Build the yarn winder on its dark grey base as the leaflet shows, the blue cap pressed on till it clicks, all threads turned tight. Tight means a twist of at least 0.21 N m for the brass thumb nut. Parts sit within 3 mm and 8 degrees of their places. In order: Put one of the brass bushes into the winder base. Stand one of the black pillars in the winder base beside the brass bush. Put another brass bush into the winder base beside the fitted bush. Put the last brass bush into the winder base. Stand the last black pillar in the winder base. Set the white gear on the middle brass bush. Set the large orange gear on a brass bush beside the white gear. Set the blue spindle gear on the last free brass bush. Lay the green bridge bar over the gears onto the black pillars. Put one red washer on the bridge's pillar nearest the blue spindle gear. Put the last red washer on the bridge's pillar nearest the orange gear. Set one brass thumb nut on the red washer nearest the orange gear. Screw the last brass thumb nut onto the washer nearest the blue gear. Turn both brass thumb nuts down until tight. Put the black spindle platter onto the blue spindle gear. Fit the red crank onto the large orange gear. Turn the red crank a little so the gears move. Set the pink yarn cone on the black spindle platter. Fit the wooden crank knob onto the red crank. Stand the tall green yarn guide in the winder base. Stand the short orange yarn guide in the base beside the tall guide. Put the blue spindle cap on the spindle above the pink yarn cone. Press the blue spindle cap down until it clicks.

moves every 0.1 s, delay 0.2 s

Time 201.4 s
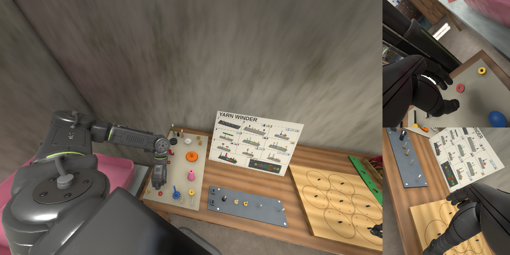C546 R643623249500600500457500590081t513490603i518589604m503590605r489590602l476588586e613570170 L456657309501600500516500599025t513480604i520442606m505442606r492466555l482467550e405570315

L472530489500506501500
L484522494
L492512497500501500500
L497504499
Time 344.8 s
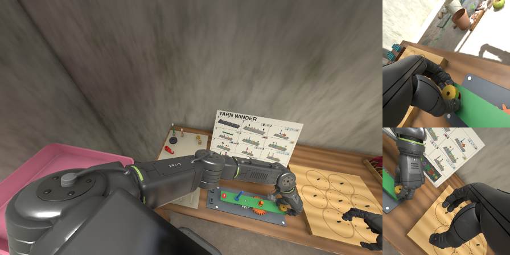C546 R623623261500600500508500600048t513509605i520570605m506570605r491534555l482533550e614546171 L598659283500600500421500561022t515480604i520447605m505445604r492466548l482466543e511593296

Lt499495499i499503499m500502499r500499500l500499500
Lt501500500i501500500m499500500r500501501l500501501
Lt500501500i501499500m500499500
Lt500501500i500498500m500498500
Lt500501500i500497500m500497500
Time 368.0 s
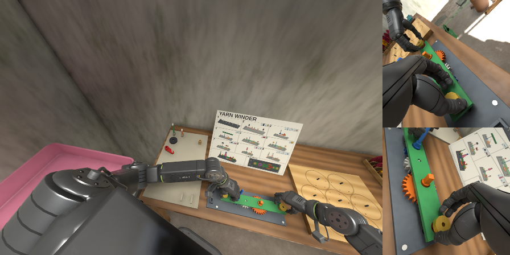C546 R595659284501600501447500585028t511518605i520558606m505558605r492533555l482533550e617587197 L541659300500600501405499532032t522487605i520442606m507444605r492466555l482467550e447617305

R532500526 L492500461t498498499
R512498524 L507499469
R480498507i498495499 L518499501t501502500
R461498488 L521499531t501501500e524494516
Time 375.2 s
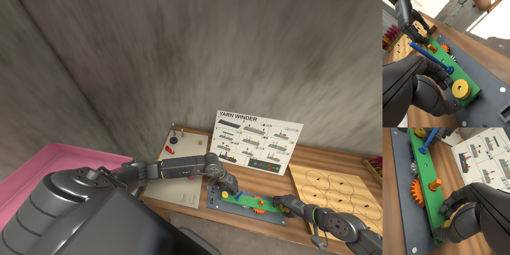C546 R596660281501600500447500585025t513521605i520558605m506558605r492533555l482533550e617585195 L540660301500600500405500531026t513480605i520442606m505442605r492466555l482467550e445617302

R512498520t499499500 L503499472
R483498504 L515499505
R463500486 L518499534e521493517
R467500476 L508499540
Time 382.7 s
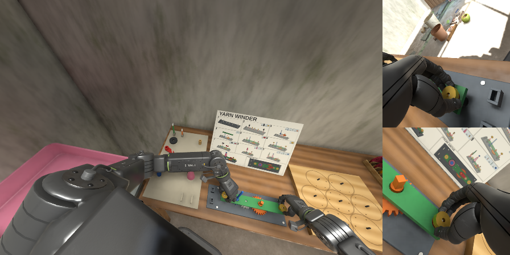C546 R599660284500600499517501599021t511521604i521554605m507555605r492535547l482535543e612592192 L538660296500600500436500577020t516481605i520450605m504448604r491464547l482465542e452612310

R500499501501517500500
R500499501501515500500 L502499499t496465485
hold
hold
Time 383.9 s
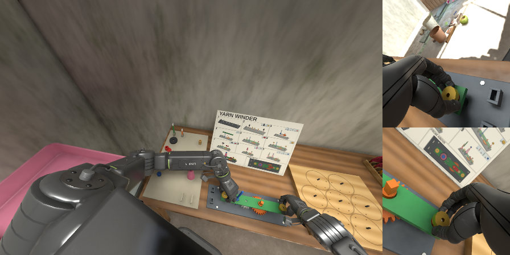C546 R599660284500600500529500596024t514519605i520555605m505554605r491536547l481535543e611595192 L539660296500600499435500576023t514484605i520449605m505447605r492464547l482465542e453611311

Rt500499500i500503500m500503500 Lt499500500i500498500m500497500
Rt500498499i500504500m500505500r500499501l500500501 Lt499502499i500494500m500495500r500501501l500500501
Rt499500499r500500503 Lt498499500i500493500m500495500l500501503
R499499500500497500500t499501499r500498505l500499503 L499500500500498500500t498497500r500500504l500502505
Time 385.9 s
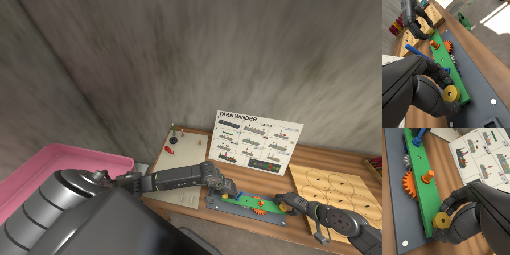C546 R598660284500600500448500585030t513518605i520560605m505560605r492534555l482533550e618584199 L539660297501600500401500512031t512483605i520440605m505440605r492466555l482467549e443622292

Rt499504499
hold
Lt503494499
hold
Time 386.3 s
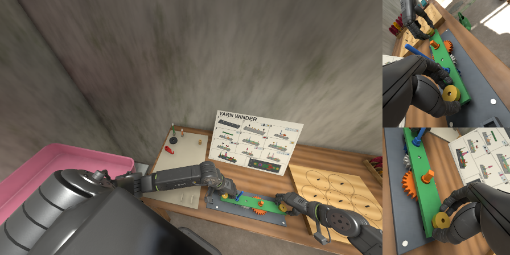C546 R598660284500600500448500585030t513518605i520560605m505560605r492534555l482533550e618584199 L539660297500600500401500512030t513483605i520440605m505440605r492466555l482467550e443622292

hold
L500499498t502493499
Rt499504499 L499500497e502503495
L498500497e502503494
Rt499505499
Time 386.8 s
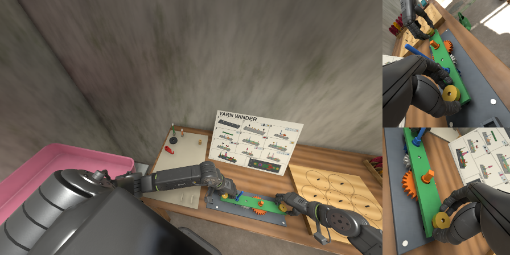C546 R598660284500600500448500585030t513518605i520560605m505560605r492534555l482533550e618584199 L539660296500600500401500512030t513483605i520440605m505440605r492466555l482467550e442622292

Lt502494499
hold
hold
Lt500498500i500503501m501504501
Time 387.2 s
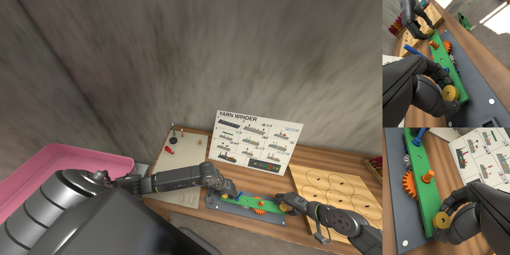C546 R598660284500600500448500585029t513518604i520560605m505560605r492534555l482533550e618584199 L538660296500600500401500512029t513482604i520440605m505440605r492466555l482467550e442623291

Lt499499500i500504500m501504500
Lt499500500i500505500m500505500
Lt500499500i500506500m500506500
L499499500500500501500
Rt500505500 Li500505500m500499500
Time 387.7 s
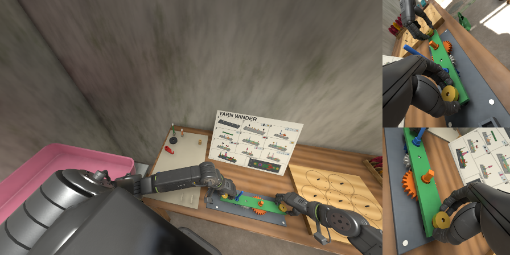C546 R598660284500600500448500585029t513518604i520560605m505560605r492534555l482533550e617584199 L539660296500600500401500513026t512483605i520445605m505444605r492466555l482467550e442623291

Li500504500m500499499
Lt501487498i499506498m499508497r500500499l500500499
Lt502476493i498511496m499513495r500500497l500500498
L499500500t503474492i497512495m499514495
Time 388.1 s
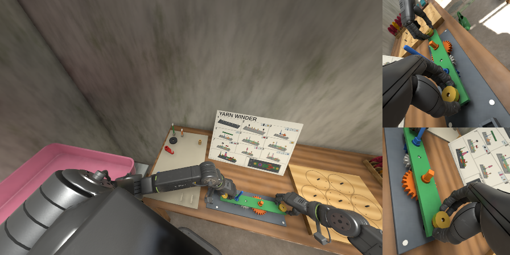C546 R598660284500600500448500585029t513519605i520560605m505560605r492534555l482533550e617584199 L538660296499600500401499513025t512483605i521448606m505445606r492466555l482467550e443623291

L499500500500502499500t503474492i497513495l500500498
L500500500500507499500m500514495r500500498l500500498
Rt499505499 L501500500500511500500r500500498
L501500500500514500500r500500498l501500498
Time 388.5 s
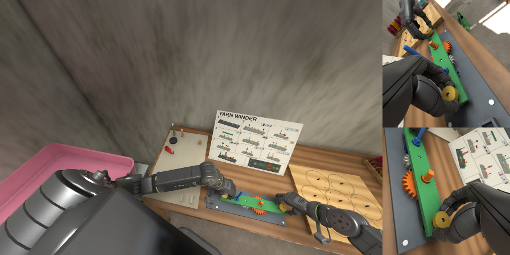C546 R598660284500600500448500585029t513519605i520560605m505560605r492534555l482533550e617584199 L539660296500600500401500513021t512482605i519449605m504447606r492466553l482467548e443623292

L501500500500516500500t501472490m500513494r500500498
Rt499505498 L500500499500517500500t500468488i498514494m500514493r500500498l500499498
L500500499499517500500t500465486i498516493m500515492r500500498l500500498
L500500500499517500500t500464485r500499498l500500498
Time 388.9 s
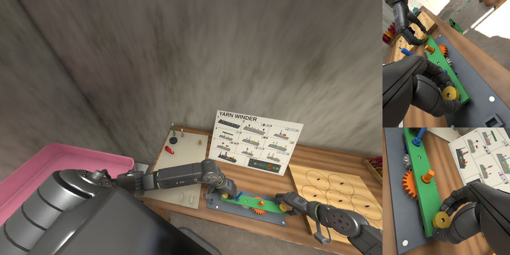C546 R599660284500600500448500585029t512518605i520560605m505560605r492534555l482533550e618584199 L539660296500600500404500528021t515482605i519449605m505448606r492466550l483466545e444621296

Rt500505499 L500499500499517500500l500499499
L500499499500517499500l500499499
L500499499500517499500
L500499499500517499500m497516492r499499499
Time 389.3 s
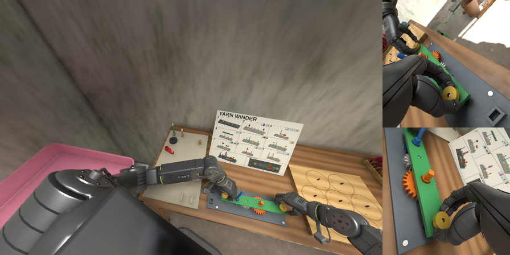C546 R599660284500600500448500585029t512518604i520560605m505560605r492534555l482533550e617584199 L539660296499600500410499545021t514482605i521450605m508448605r492465548l482466543e447619299

L500499499500517500500e510492513
L501499499500517500500e510489518
L500499499500516500500e510487520
L500499499500516499500
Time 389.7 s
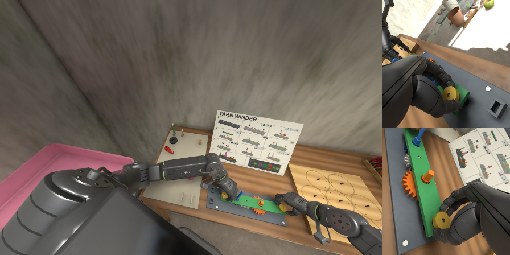C546 R599660284500600500448500585029t512518604i520560605m505560605r492534555l482533550e617584199 L539660296499600500420499560021t514483605i521450605m509448605r491465547l482465543e449617303

Rt500505500 L500499499499517499500i497514494r500499500e511486519
L501499499499517499500e513484520
L501499499499515500500
L501499499500510500500e509489513
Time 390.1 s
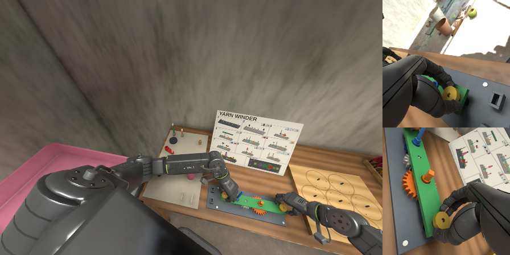C546 R598660284500600500448500585029t512518604i520560605m505560605r492534555l482533550e618584199 L539660296500600500432500573021t514483605i521450605m509448605r491464547l482465543e452613309

Rt500506499
hold
hold
hold
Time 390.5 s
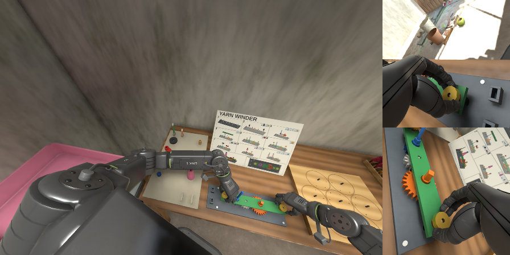C546 R599660284500600500448500585029t512518605i520560605m505560605r492534555l482533550e618584199 L539660295499600500440500580021t514483605i521450605m509448605r491464547l482465543e454610312

L501499500500499499500
L501499500500498499500t500472491i497510496m496513494
Lt500490498i499503499m498504498
L501499499500498500500t500501500i500499500m501500500
Lt500501500i500499500m502499500
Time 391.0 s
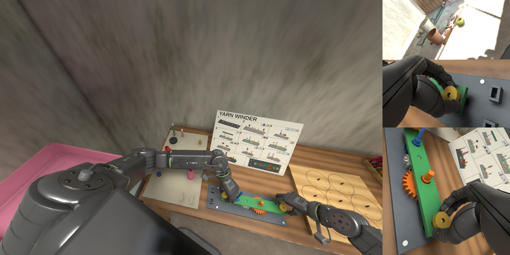C546 R599660284500600500448500585029t512518605i520560605m505560605r492534555l482533550e618584199 L539660296500600500439500579022t514483605i521450605m507448605r491464547l482465543e453610312

Lt499501500i500499500m501498500
Lt499501500i500498500m501497500
L499500500t499503499i500493500m500493500r500501501l500500501
L499500500t498502499i499490500m499492500r500500503l501502502
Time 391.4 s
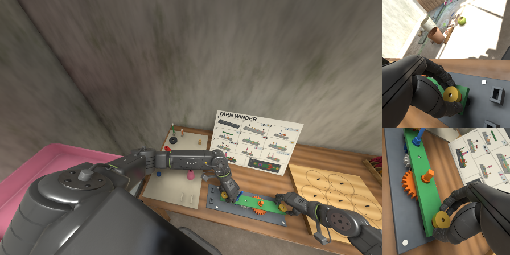C546 R598660284500600500448500585029t513519605i520560605m505560605r492534555l482533550e617584199 L539660295499600500438499578027t514487605i521448605m509446605r491464547l482465543e453610312

Rt500506498 Lt498500499m498494500r500502505l500502504
Lt499497500m497497500r500501503l500501503
Lt500496500r500502503
Rt500505499 Lt500496500r500501503l501500501
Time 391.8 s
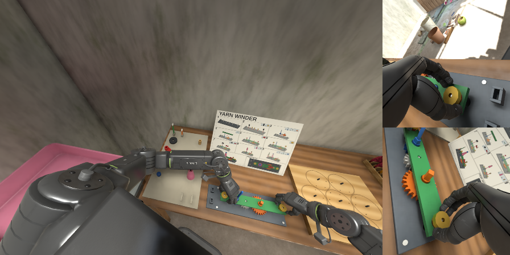C546 R598660284500600500448500585029t513519604i520560605m505560605r492534555l482533550e617584199 L539660296500600500438500578037t513488604i521439605m508438605r491465551l482467546e453610312

Lt500496500l501500501
Lt500496500l500500501
Lt500495500r500500501l500500501
Lr500500501l500500501
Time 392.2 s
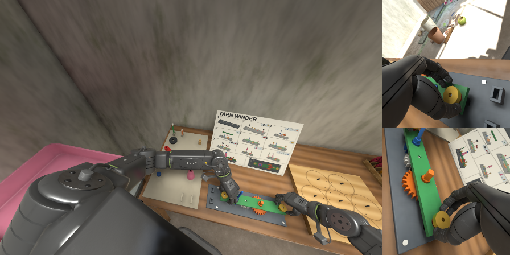C546 R598660284500600500448500585029t513519604i520560605m505560605r492534555l482533550e617584199 L539660296500600500438499578035t512485605i520438605m506438605r492467555l482467548e453610312

Rt500505500 Lt500495500l500500501
L499499499500498500500t500496500i499501500m500501500l500500502
R499497499 L498499500500485499500i499500500
R499495499500499500500 L498498500500470499500t500495500
L497497501499456499500
R497496498 L497496502499451499500t501495499
R489497493 L500496510499461499500t502495499
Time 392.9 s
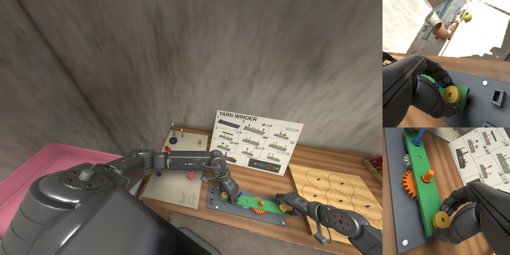C546 R598660284500600500447500585028t513519605i520560605m505560605r492534555l482533550e617584198 L539660296500600500425499567034t511485605i519438605m506439605r492467555l482467550e448612310

R482498488t500503499i500498500m500498500 L503497519500476499500i500502500m500503500
R484499485t501506499i499498500l500500499 L500498521t501495499m500503499
R495500486t501509498i499496499m500496499r500501498l500500498 L493500514t501485497i500507499m499507498r500499498l501500498
R518500500t500498500i500499500m500499500r500500501l500499500 L485500488t502476492i499512497m499511496r500500497
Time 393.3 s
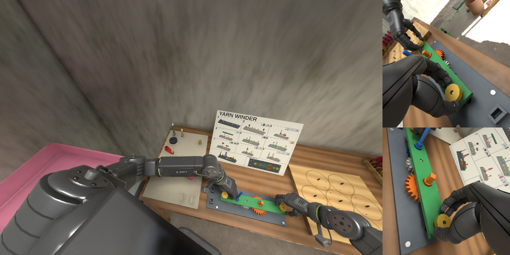C546 R596659282500600500447500585025t512521604i520559605m505559605r492534555l482533550e618583197 L539659299500600499406500533029t513481604i519439605m506440605r492467555l482467550e444614306

R535499516t500496501i500501500m500501500 L482500463t500503501i500501500m500499501r500500501l501500500
R530499527m499498500l500500501 L493500457i501501500r500500502l500500501e494516476
R511499526m499493499e499508524 L506501465t503517505e509516479
R480498507t500499500i499495499 L516504496t507515504i501504500
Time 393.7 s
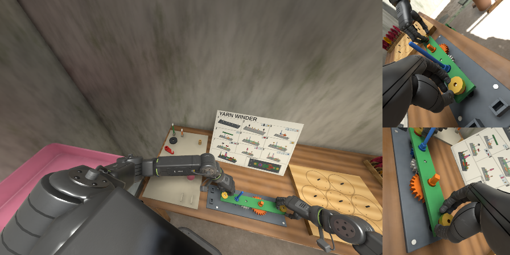C546 R600659282500600500447500585028t513522604i521562606m506562606r492534556l482532550e618583198 L537658297501600501405501531015t509467601i519436606m504443605r492467554l482467549e440615302

R461498488i500498500m500499500 L520502529t506510502i500501500
R468499475m500501500 L507500540t501501500
R486500474 L490499530t495495499
R517500492t505506500 L481499502t493491499
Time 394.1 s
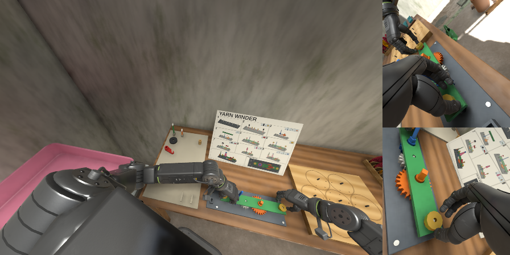C546 R597659285501600500447500585031t507515604i520558605m505557605r492534556l482533550e618583200 L540659296500600499405500532032t520487605i520442605m507443605r492466555l482467550e445617303

R537500512t501502500 L479500469t497495499
R531499524 L491499458t499498500i500501500e491508485
R511498525i500499500m499495499 L506499469i500506499e508508491
R481499508 L518499502m500505498e520501505
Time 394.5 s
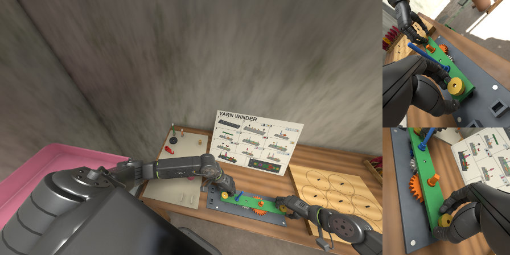C546 R600659282500600500447500585028t513521604i521562606m506561606r492534556l482533550e618583198 L536659296501600500405501531029t512480604i520438606m505438606r492466555l482467550e440617299

R461499490 L521500532m500502499
R467500476 L509499540
R484500474 L493499529
R515500494t508507500 L484499501m499497501
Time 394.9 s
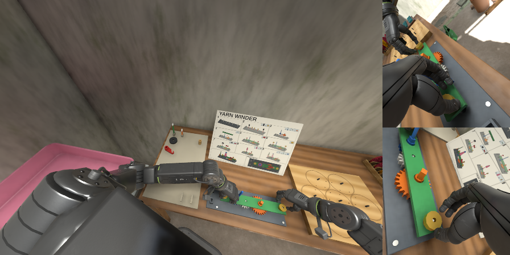C546 R597659286501600500447500585031t504515604i520558605m505558605r492534556l482533550e618584200 L540659295500600499405500532028t523483605i520442605m507443605r492466555l482467550e445617303

R536500513t502502500 L480500469t494495499
R532499523 L490499460t499498499
R513498520 L502499471
R482498503 L513499504t501500500i500501500m499503499e516500505
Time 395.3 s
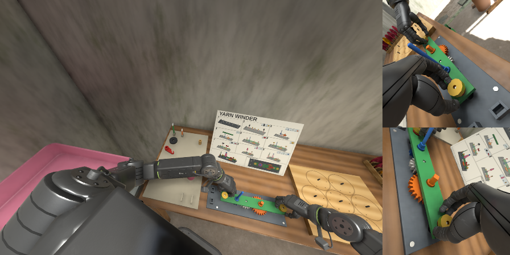C546 R600659283500600500447500585027t513521605i521561606m505560606r492534556l482533550e618583199 L537659295501600500405501531028t512479604i520440605m506439606r492466555l482467550e441617299

R462498486e501495493 L518500533e520493517
R467499476 L508499540m500501500
R483499477 L495499529
R515500496t503505499 L485499497t492493499
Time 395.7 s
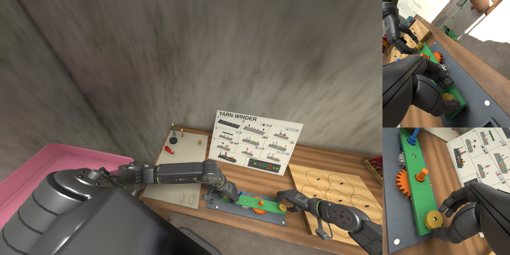C546 R597659285501600500447500585030t509516605i520558605m505558605r492534556l482533550e618583199 L540659296500600499405500532028t522483605i520442605m505443605r492466555l482467550e445617303

R536500514t501501500 L481500467t496497499
R531499523 L490499459t499499500
R513498521 L502499472
R482499504 L514499505m500503499
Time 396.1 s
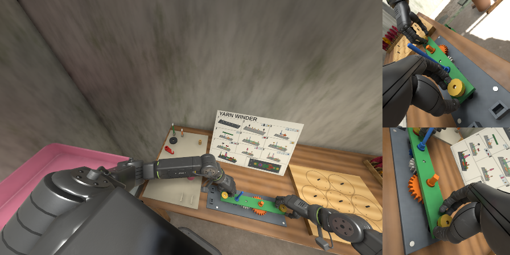C546 R600659283500600500447500585028t513521604i521561606m505560606r492534556l482533550e618582199 L537659295501600500405501531027t512479604i520440606m505439606r492466555l482467550e441617300

R463499486 L518500533e521493516
R467500476 L508499540
R484499477 L495499529
R514499495t503505499 L485499497t492493499
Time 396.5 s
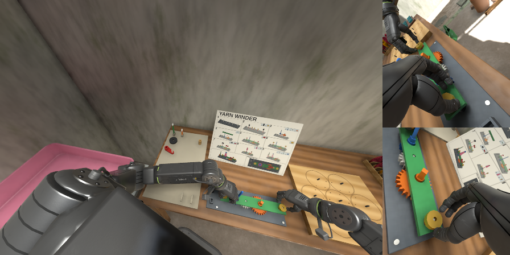C546 R597659285501600500447500585030t509515605i520558605m505558605r492534556l482533550e618583200 L540659296500600499405500532029t522483605i520442605m506443605r492466555l482467550e445617303

R535500513t500502500 L481500467t497497499
R531499523 L490499459t499499500
R513498522 L502499471
R483498504 L514499504
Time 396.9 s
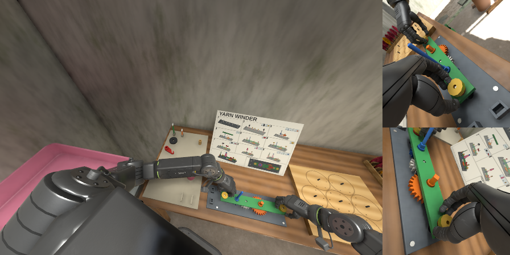C546 R600659283500600500447500585028t513521605i521561606m505560606r492534556l482533550e618582199 L537659296501600500405501531027t513479604i520440606m505439606r492466555l482467550e441617300

R463499488 L518500532
R470501482 L510500533
R486502487 L499501519500498499500e500495509
R505502497t506506499e501497500 L494501501500490499500t492493499e491504492
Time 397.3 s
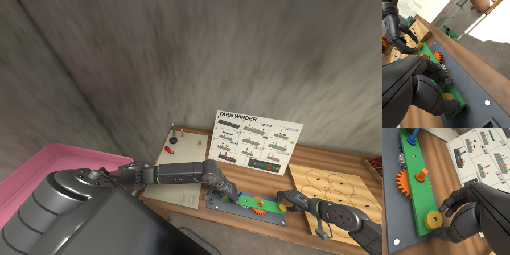C546 R597659285501600500447500585030t507516605i520558605m505558605r492534556l482533550e618583200 L540659296499600499405500532029t522484605i520442605m506443605r492466555l482467550e445617302

R513502504t502502499 L492502490500483500500t495493498e488514473
R511501504 L494501488500483500500t497496499e490516470
Rt498501500
Rt497502500 L498500495t502496500
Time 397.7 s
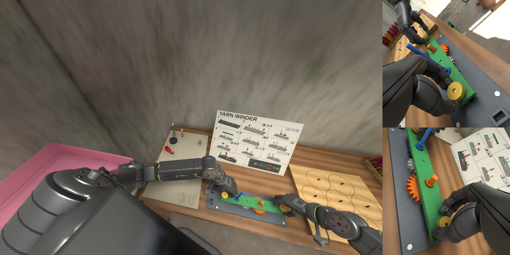C546 R597660283500600500447500585026t515519605i520558605m505558605r492534556l482533550e618582199 L539660297500600499402500522026t510481604i520442605m505442605r492466555l482467550e442620296

Lt504496500
Lt505495500
Rt498503499 Lt505495500
Lt505495499
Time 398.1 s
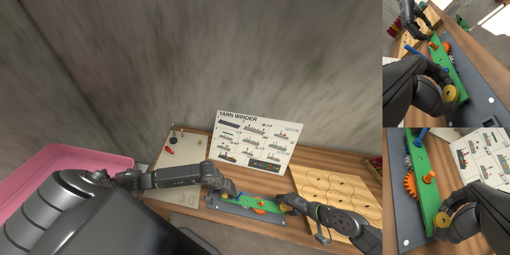C546 R598660284500600500447500585027t513519605i520558605m505558605r492534556l482533550e618582200 L538660296500600499401500515026t509481604i520442605m505442605r492466555l482467550e442621295

Rt499504499 Lt505495499
Rt500502500i500497500m500497500 Lt503496499i500502500m500503500
Rt500501500i500495500m500495500 Lt501498500i500505500m500505500
Ri500495500m500495500 Lt501499500m500505500
Rt501507499i499497499m500497499r500500499 Li500505500m500499500
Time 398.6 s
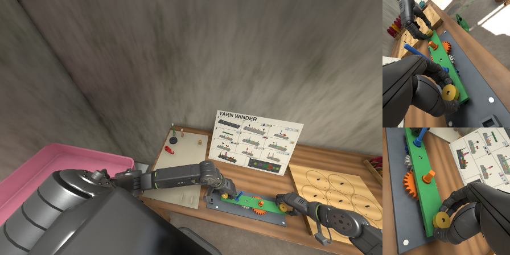C546 R598660284500600500447500585025t512519605i520556606m505556606r492534556l482533550e618582200 L538660296500600499401500515025t512481604i520444605m506444606r492466555l482467550e442621294

Rt502520494i498492497m500492496r500500498l500500498 Lt502491498i500502499m500503498
Rt503532488i498486495m499487493r500500497 Lt503478494i499508497m499510496r500500498l500500498
Rt504534485i498484494m499485492 Lt504468488i498513495m499515493
Rt504534486i497483494m499484493r500500497l501500498 Lt505467487i498514495m499515493r500500497l501500498
R499499500500501500500 Lt505466486i498514495m499516493l501499498
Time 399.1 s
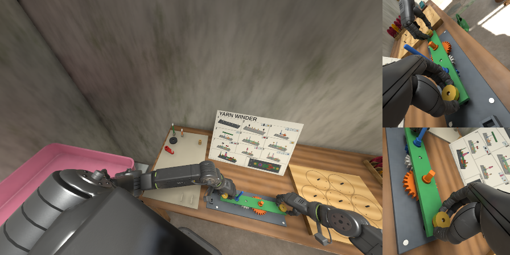C546 R598660284500600500447500585021t512521604i521555605m505555605r492534554l482533548e618582200 L538660296500600500401500515022t512480604i520446605m505445605r492466554l482467549e442621294

R498499501500507500500i497483494m501485493r500500498l501500498 L500499499501507500500r500500498
R498499501500515500500r500500498l500500498 L501499499501514500500r500500498l500500498
R498499501500520500500 L502499499500520500500m501515493r500500498l500500498
R498499501500523500500r499500498l500500498 L502499499500523500500
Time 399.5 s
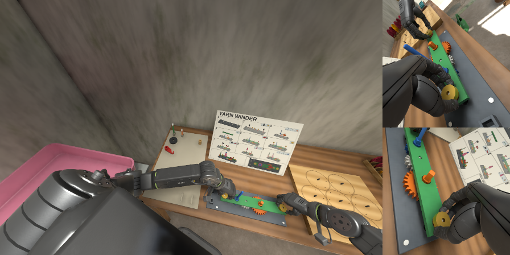C546 R598660284500600500450500586021t512521604i520554605m504554605r492533551l483533546e618582199 L538660296500600500402500518021t511479604i520447605m503446605r492466552l482466547e442620296

R498499501500524500500 L501499499499524499500t503466485r500500498l500500498
R499499501501524500500 L501499498499525499500
R499499501501524500500t510534485i497486494r500501499l500501499 L500499498499525499500t500466485m500513494r500499498l500499498
R500499501501524500500 L500499498500524500500
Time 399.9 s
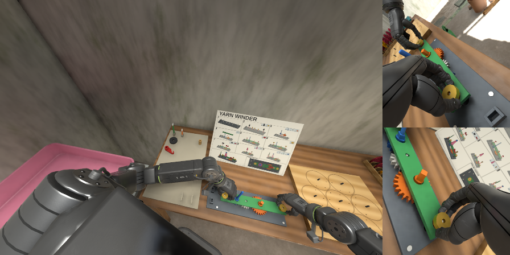C546 R598660284500600499471501596021t507521604i521552605m506554605r492533549l482533544e618583197 L539660296500600500408500540021t515480605i520447605m505447605r492466549l482466544e445618301

R500499501501520500500 L500499498500520500500
R500499501501516500500t512535485i497487495r500501499l500501499 L500499498500516500500
R500499501500512500500 L500499497500512499500t497466485m499512494r500499499
R500499501500509500500 L500499498499510499500
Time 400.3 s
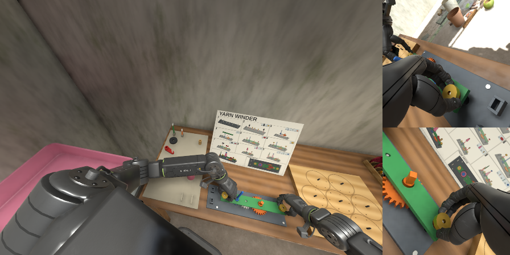C546 R598660284500600500494500600021t507520604i521552605m506554605r492534548l482534544e616586194 L539660296500600500420500560021t516480604i521447605m506447605r492465548l482465543e449615305

R499499499500500500500t513535485i497486495r500501499 L499500499500500500500
hold
Rt514535484r500501500 Lt496467486r499499500
hold
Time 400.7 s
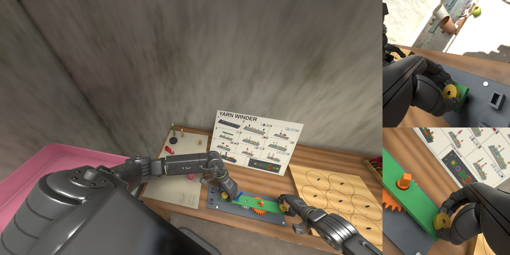C546 R598660284500600500501500600021t507520604i520553605m506554605r492535547l482535543e616586194 L538660296500600500425500566020t516480604i521447605m504447604r492465547l482465543e449615305

Lt495467485
hold
R499500500500498500500t514535485i497484494 L500499500500498500500
R499500500500494500500t513534485i497485494 L500499500500494500500t497468487
